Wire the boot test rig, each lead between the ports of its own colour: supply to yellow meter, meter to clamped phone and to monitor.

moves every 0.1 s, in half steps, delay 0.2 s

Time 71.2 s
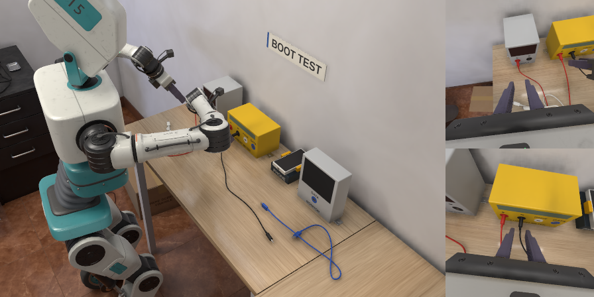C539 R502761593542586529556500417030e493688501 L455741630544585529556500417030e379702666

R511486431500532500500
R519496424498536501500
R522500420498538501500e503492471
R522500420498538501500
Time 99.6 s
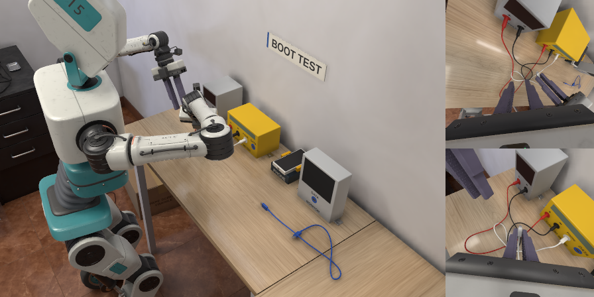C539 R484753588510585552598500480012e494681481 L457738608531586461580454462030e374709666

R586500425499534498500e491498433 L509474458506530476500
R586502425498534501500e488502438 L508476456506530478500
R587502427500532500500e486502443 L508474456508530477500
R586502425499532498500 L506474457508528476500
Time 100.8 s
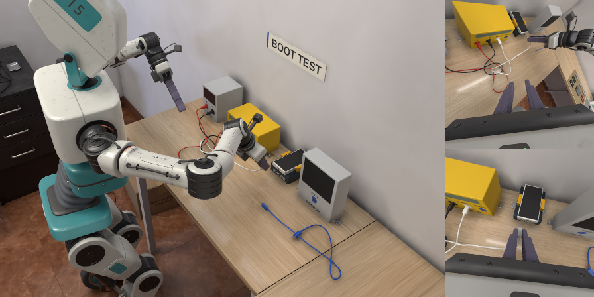C539 R537757543542585532560500420012e487683451 L462721580544573449507440420030e387709662

R516514507500504500500 L502486478504514488500
R506504504 L502494488
L501498497499502498500
hold
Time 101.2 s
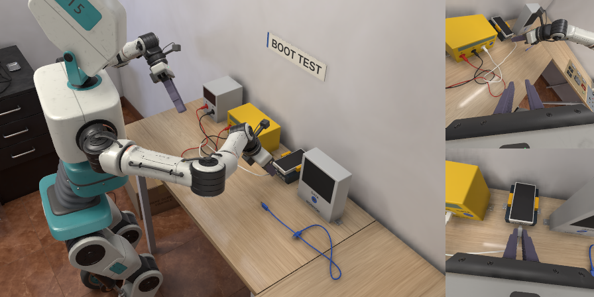C539 R541761543543585529556500417012e489685455 L462719574545571446492443418030e391709661

hold
hold
R503498501
R506498504
R509498507
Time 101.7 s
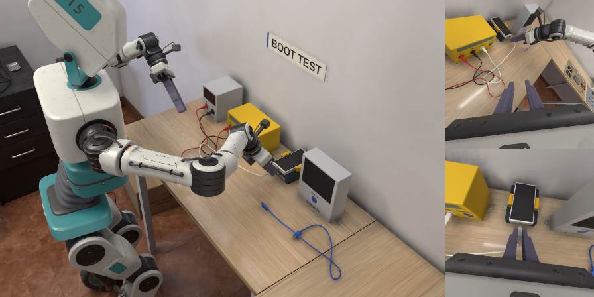C539 R541761544543585529556500417012e489685455 L462719574545571445492443419030e391710661

R512498508
R514498509
R518498512
R521498515
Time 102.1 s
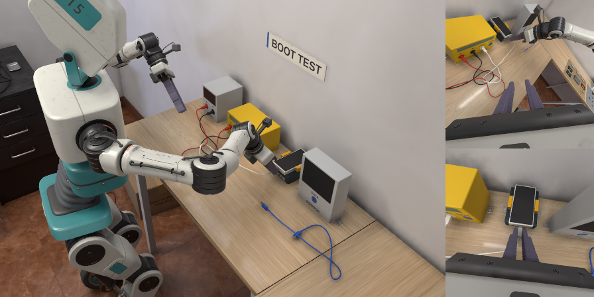C539 R543761545542586529556500417012e490685457 L462718574545571445492443419030e391710661

R523498515
R517498510
R511498506
R505500502504500494500
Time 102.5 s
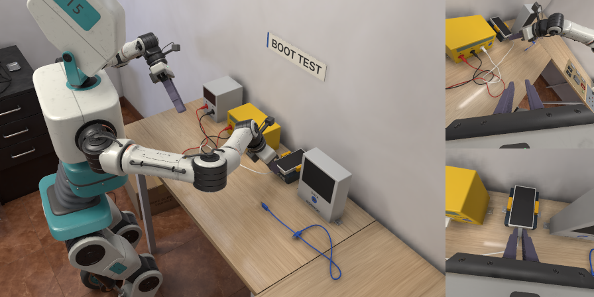C539 R544761546541587528556500417012e490685459 L462718574545571446491443419030e391710661

R500500500
R499500498
hold
hold
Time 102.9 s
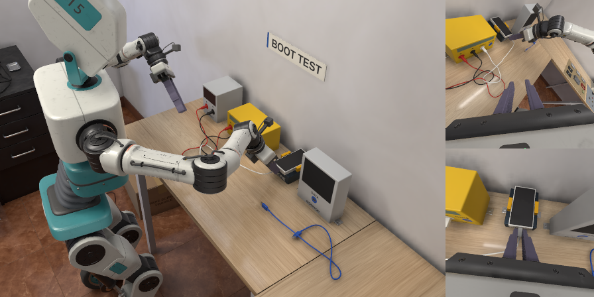C539 R544761545543585529556500417012e490685457 L462719575545571445492443419030e391710661

R500500500500500500518
hold
hold
hold
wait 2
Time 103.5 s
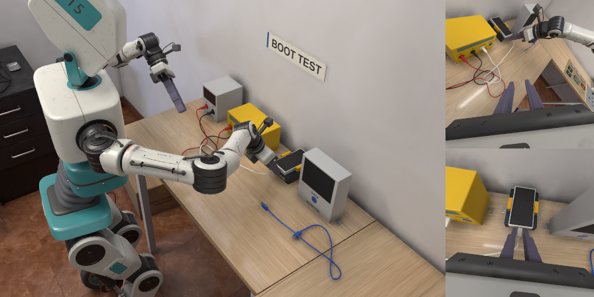C539 R544761545543585529556500417030e490685457 L462719574545571445492443419030e391710661

R495492498 L507506495500498500500
R489480494 L517516489502494499500
R482470488498496501500 L531532481503486497500
R478468483492490501500 L545548472502478495500
R479474480486482501494 L555558465504472494500
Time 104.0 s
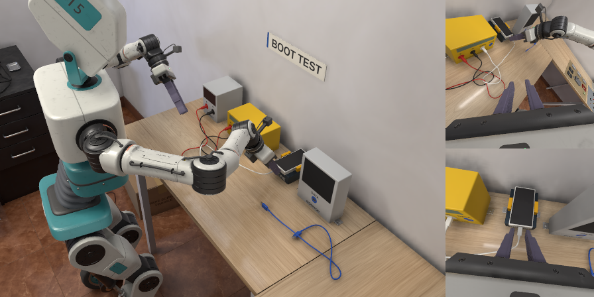C539 R542758544543585530556500417030e489684455 L465721573547571448494443418030e394711659

R484488482482476503500 L559560464504472494500
R486500482478472504500 L559560464504472494500
R489504483476470505500 L560560466504472494500
R489504483476470505500 L550552469504474494500
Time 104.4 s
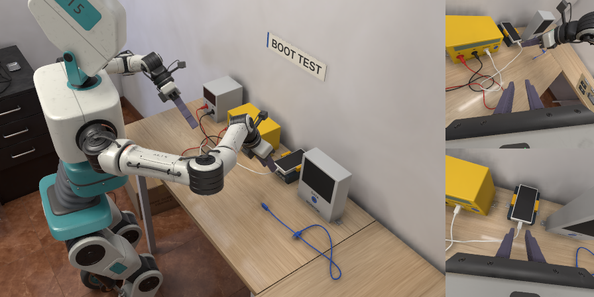C539 R538754540538589526568492427030e488681453 L477733565559570460508445417030e404718650

R487504484478470504500 L536540477502480495500
R486502482478468504500 L521524487501488497500
R488502481478468504500 L509510496
R491502482475470503500
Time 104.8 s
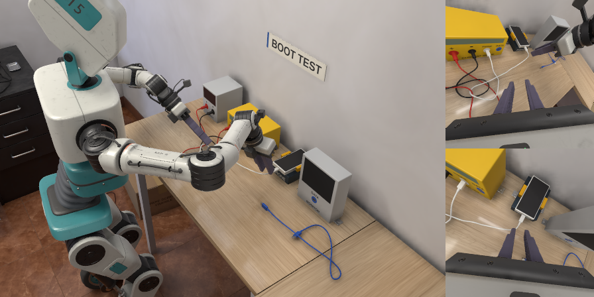C539 R535755537530594518583484447024e489679456 L486744560567569472520447418030e411724641

R491502482475470503500
R489502483478470504500
R488502481478470504500e504484520
R490502480477470503500e504484520
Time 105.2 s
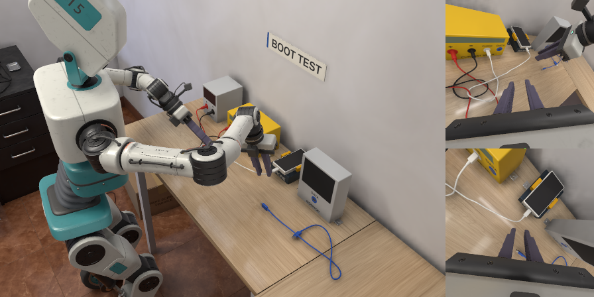C539 R533755533524597507593479471024e490678459 L487744559567569473521447418030e411725641

R490500480477470503500
R491500482476470505500
R491500482476470505500
R491500482478470504500
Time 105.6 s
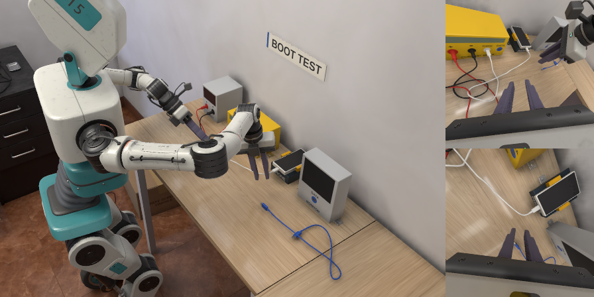C539 R531755528521598496598479497024e491675463 L487744559567569472521447418030e411725641

R490500480478470504500
R492500480477470503500
R493500481477470503500
R493500481476470505500
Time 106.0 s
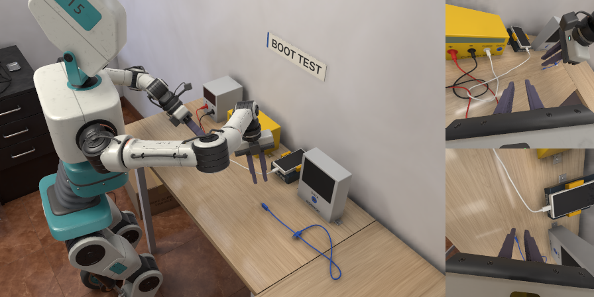C539 R529755524520597484596484522024e491674466 L487744559567569473521447418030e411725641

R493500481476470505500
R494506481478472504500
R498518479480474504500
R503526480484478502500
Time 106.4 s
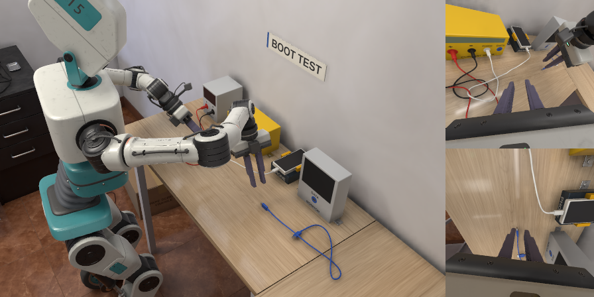C539 R527755520522594472589493546024e492673470 L487744559567569472521447418030e411725641

R506530483490486502500
R506522489494492500500
R502510495
R500502500500500500500
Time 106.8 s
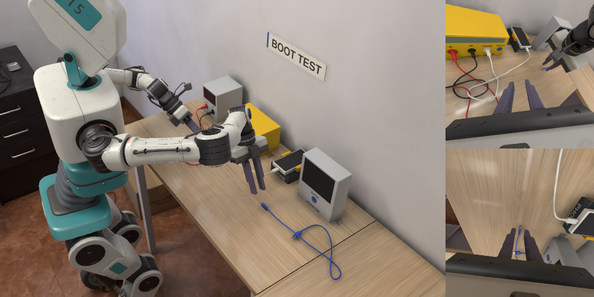C539 R528761516525591466581500558024e492675471 L487744559567569473521447418030e411725641

hold
hold
R504514494
R509526490
R511538485
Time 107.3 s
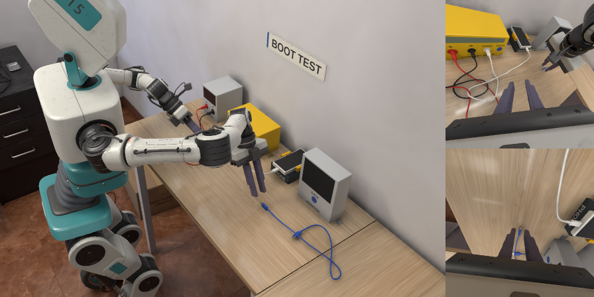C539 R528762516525590466581500559024e493676471 L487744559567569472521447418030e411725641

R511542485
R510534487
R506520493
R503510497
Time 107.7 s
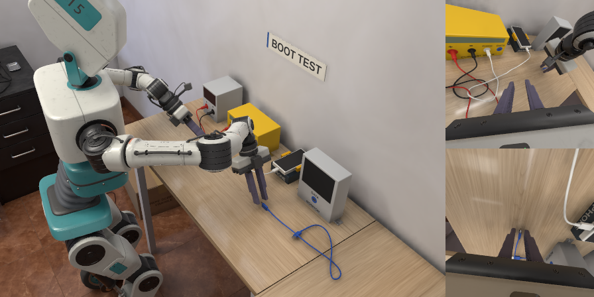C539 R531770513525590465581500559024e493680470 L487744559567569473521447418030e411725641

hold
R501502497500500500476
hold
hold
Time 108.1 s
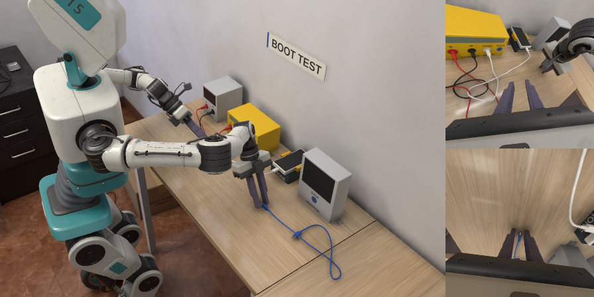C539 R531771512525591466581500559024e493680470 L487744559567569472521447418030e411725641

hold
R500502500
hold
R500496500
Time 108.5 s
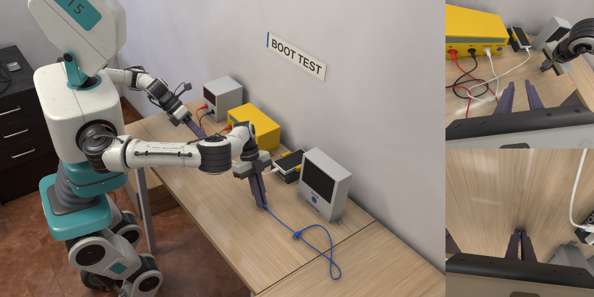C539 R531771512525590466581500559007e493680470 L487744559567569472521447418030e411725641

R499484503500502500500
R493464509501506504500e497476503
R483444517503512507500
R479442523505520513500
R476458527505526517500
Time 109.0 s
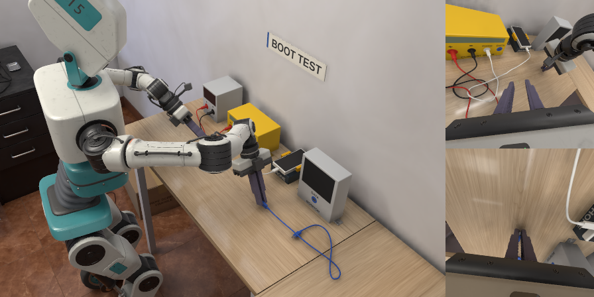C539 R530766513522591466583501556007e493676470 L487744559567569473521447418030e411725641

R474478526506530519500
R474490526506530519500
R475494525507530519500
R476496527507530519500
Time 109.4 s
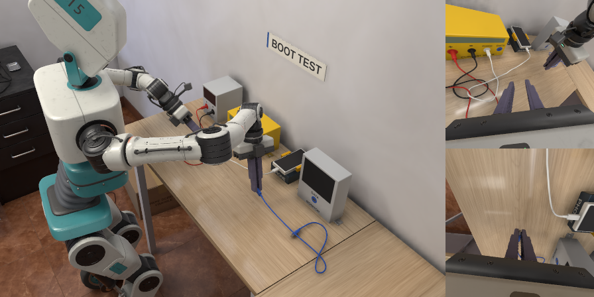C539 R525758519504594467592510539007e493676475 L487744559567569473521447418030e411725641

R475496525507530519500
R475498525507532519500
R476496527507532519500
R476496527508530520500
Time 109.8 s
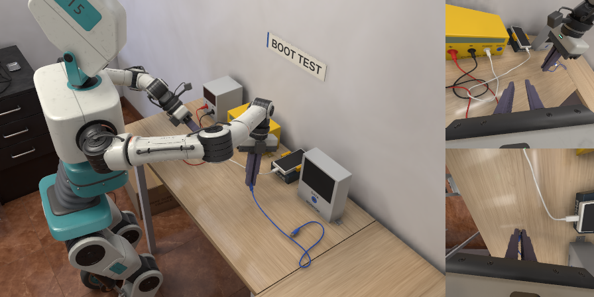C539 R519757525483595474596522518007e494679479 L487744559567569473521447418030e411725641

R476494527508530520500
R477496529507530519500
R479494528507530519500
R479494528506530519500
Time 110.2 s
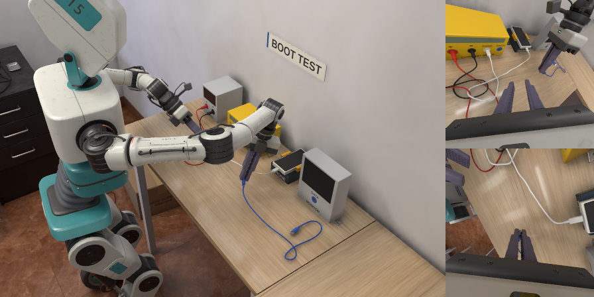C539 R514756530464592485593536497007e494682481 L487744559567569473521447418030e411725641

R479492528507532519500
R477494529508532520500
R479494530508530520500
R479494530507530519500
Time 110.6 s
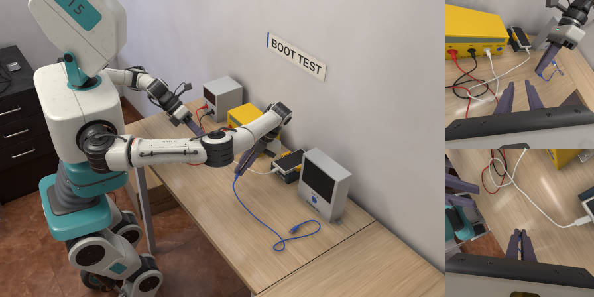C539 R509755537450586500584549478007e495686480 L487744559567569472521447418030e411725641

R481492529507532519500
R481490529508530520500
R481492529506530521500
R482492531506532519500e496508474
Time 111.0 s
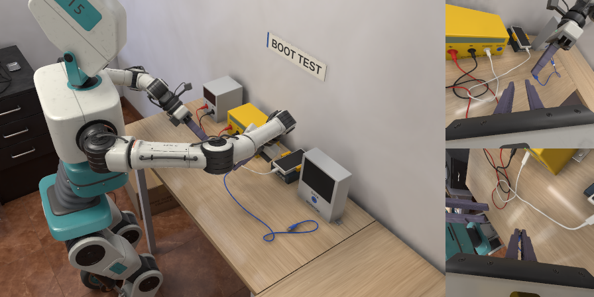C539 R505753543439578518569562463007e494690477 L487744559567569472521447418030e411725641

R482492531507532519500
R484492530507530519500
R483494528508530520500
R484490530508532520500
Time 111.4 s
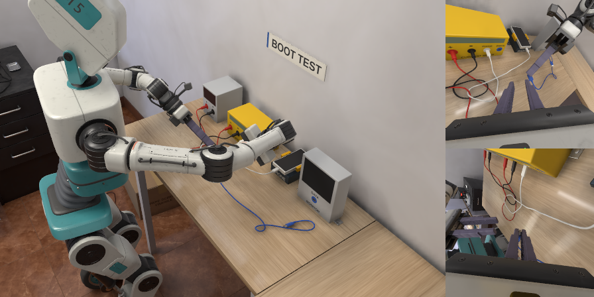C539 R501751550435567536549573453007e494692472 L487744559567569472521447418030e411724641

R484490530507532519500
R486490529507530519500
R488492524507526517500
R492494518505520513500
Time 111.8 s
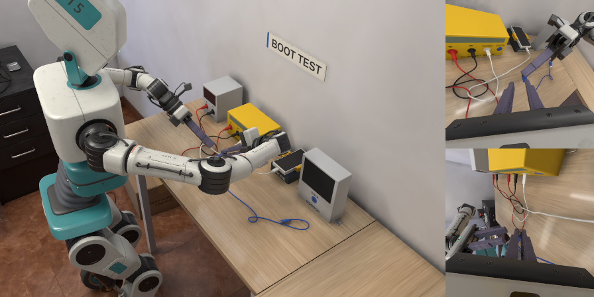C539 R498749556437555554526581448007e492696464 L487744559567569472521447418030e411724641

R496496510503512507500
hold
R500500500
hold
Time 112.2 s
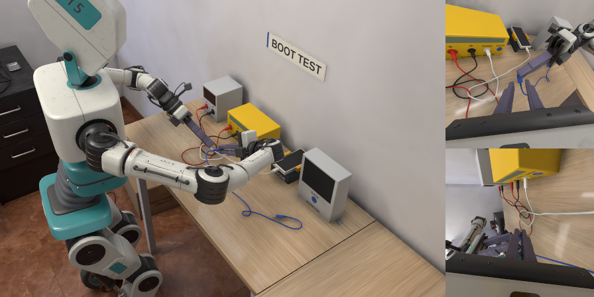C539 R496748560440548564513585448007e491697460 L487744559567569472521447418030e411724641

hold
hold
hold
hold
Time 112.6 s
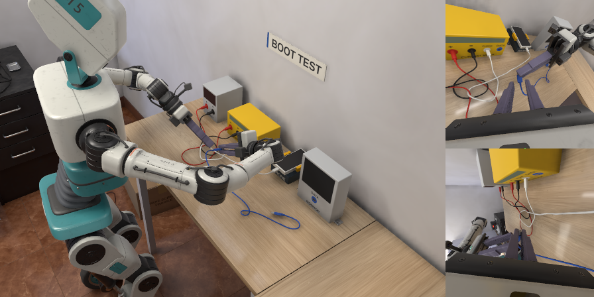C539 R496748560440548564513585448007e491697460 L487744559567569473521447418030e411724641

L506506498
L512516493
L520524490501498497500
L523524489
L520518490
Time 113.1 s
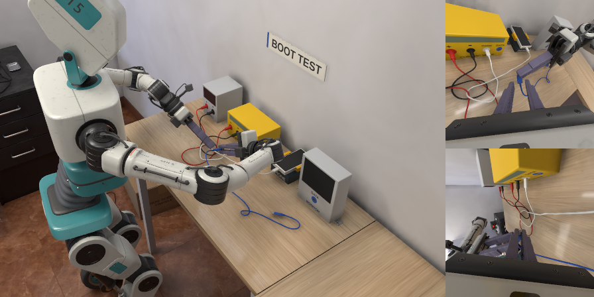C539 R496748560440548564513585448007e491697460 L489746558567569473521447418030e411726639

L513512495
hold
L500502500
L500500500500500500470
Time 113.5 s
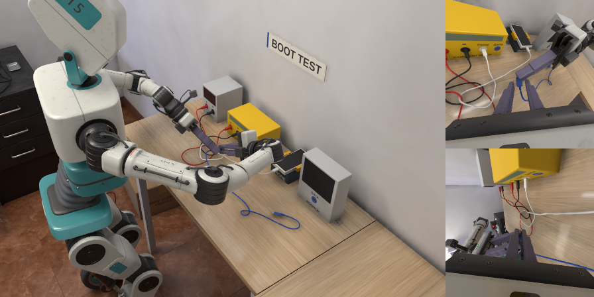C539 R496748560440548564513585448007e491697460 L493750557568568473521447418030e412727637

hold
L500500500
hold
hold
hold
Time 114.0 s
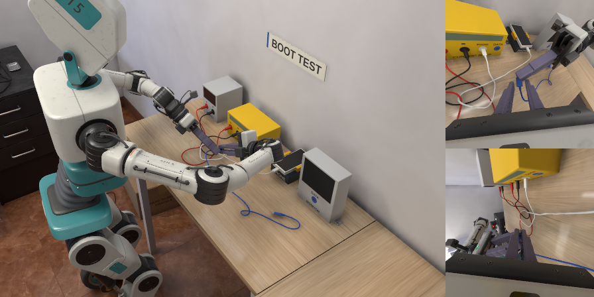C539 R496748560440548564513585448007e491697460 L492750557568568473521447418016e412727637

R500500500500500500517
hold
hold
hold
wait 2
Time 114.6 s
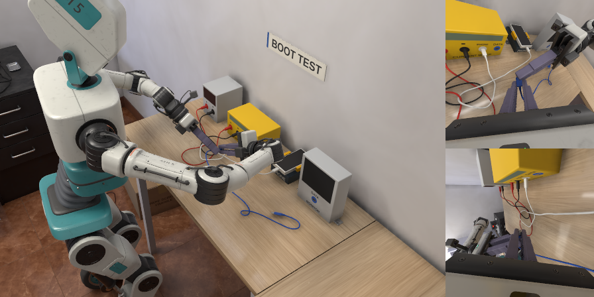C539 R496748560440548564513585449024e491697460 L492750557568568473521447418015e412727637

R501498497
R510494492
R520488481 L502500499
R530478462 L509502505503498503500
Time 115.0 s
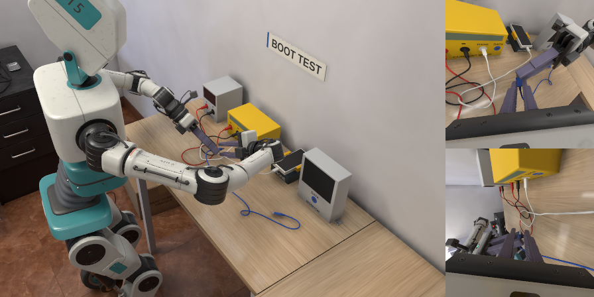C539 R497748559440548564513585448024e490697460 L492750557568568473521447418015e412727637

R533470442 L517506510509494505500
R531466425 L531510518518488508500
R526468414 L543514526526484511500
R525470411e484480459 L549514530529482512500
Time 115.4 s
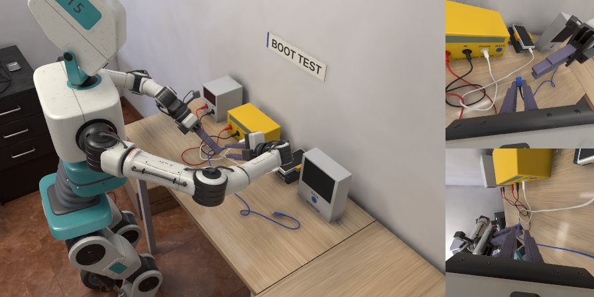C539 R503742547440548564513585449024e489695455 L496752559567572481527454415015e416725634

R522470414 L549514530529480512500e556462450
R517476433 L549514530529480512500
R510484455 L549512532529480512500
R505494479 L545520532527482513500e538464440
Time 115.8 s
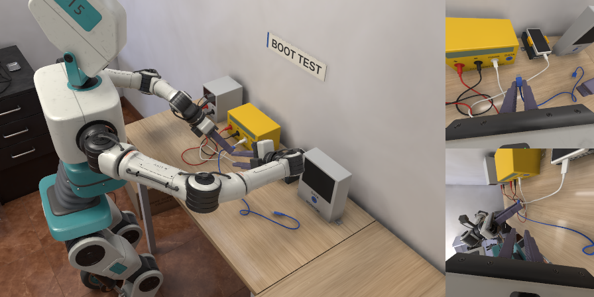C539 R508736529440548564513585449024e485691447 L507755565560580507542476413015e428717623

R502498495 L541526529526484511500e535456443
L536534526521488509500e524472452
L529538523513492506500e513494463
L519528516507496502500
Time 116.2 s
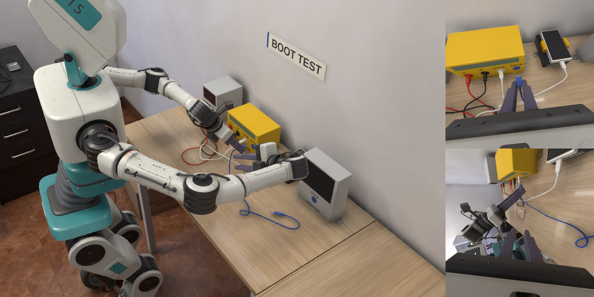C539 R509735527440548564513585449024e485691446 L516760572550581529554497416015e435710611

L512514508
L506504504500500500500
hold
L500500500
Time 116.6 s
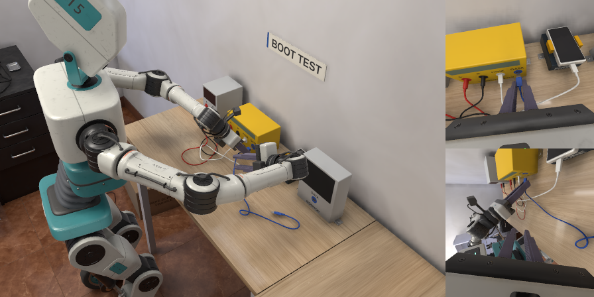C539 R509735527440548564513585448024e485691446 L519764574549581533556500417015e436710608

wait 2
L503498501
L505496502
L509496505
L512498508
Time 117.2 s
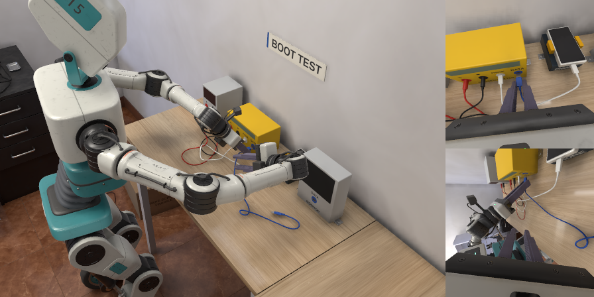C539 R509735527440548564513585448024e485691446 L520764574549581533556500417015e436710608

L518500512
L524498516
L527498519
L530498521
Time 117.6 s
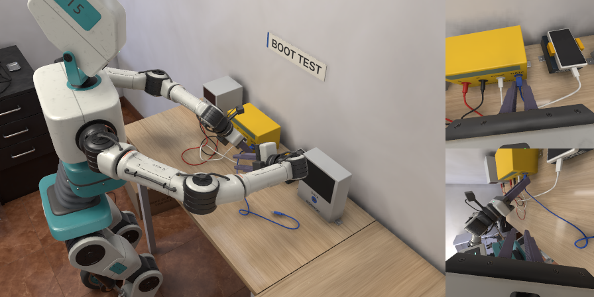C539 R508735527440548564513585449024e485691446 L522764576548582532556500417015e436709607

L521498515
L515500511
L507500506
L500500500
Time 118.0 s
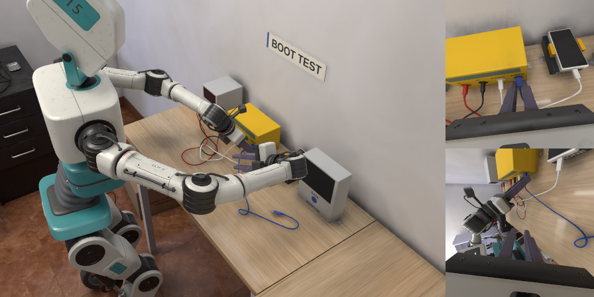C539 R508735527440548564513585449024e485691446 L522764576547582532556500417015e437709606

L497500499
hold
hold
L497500499500500500515
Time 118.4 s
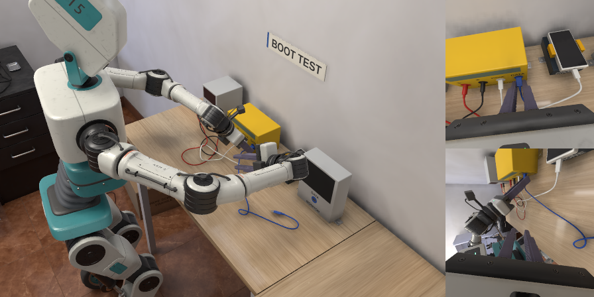C539 R509735527440548564513585448024e485691446 L522764576549581533556500417015e436709607

hold
hold
hold
R500500500500500500506 L500498500
R501504497502496495500 L494490496
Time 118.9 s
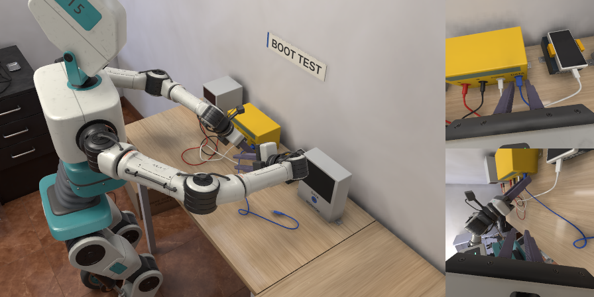C539 R509735527440548564513585448024e485691446 L522764576549581533556500417030e436709607

R505510496502492488500 L486480493
R507516495505486481500 L475466491
R510520492507480474500 L462458496e501476523
R511524489505478470500 L448456505e497468540
